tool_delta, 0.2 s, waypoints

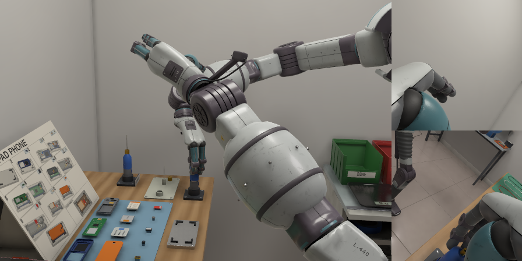R 6 528 1450, 1 100 2, 25 2 -97, 20, tips 20 35 153, 35 75 155, 9 77 154. L -51 115 1068, -1 0 100, 91 43 1, 119, tips 21 14 152, 30 -130 154, 6 -130 154. Base. Camera 630, 0 27 96, 100 -2 0

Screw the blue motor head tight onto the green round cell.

R502500502498499550485t505519495i498489497m500494498 L501500501 B500500500
